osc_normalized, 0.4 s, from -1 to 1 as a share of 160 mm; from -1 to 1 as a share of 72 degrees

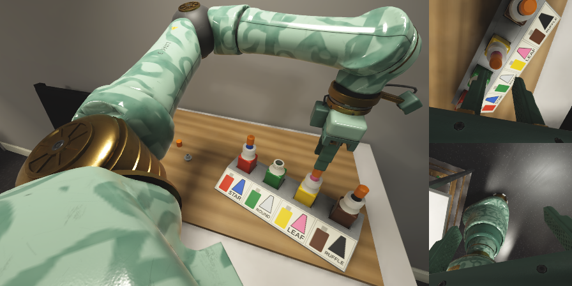R 366 -319 267, 0 1 -100, -22 -98 -1, 110. L 434 234 201, 1 0 -100, -74 -67 -1, 33. Base. Head 63 42. Camera 113 75 496, 33 66 -67, 89 -45 0

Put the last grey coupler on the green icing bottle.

[0.000, 0.000, 0.000, 0.000, 0.000, 0.000, -1.00, -0.329, 0.486, -0.023, 0.002, 0.001, 0.262, 0.39, 0.000, 0.000, 0.000, 0.000, 0.000]
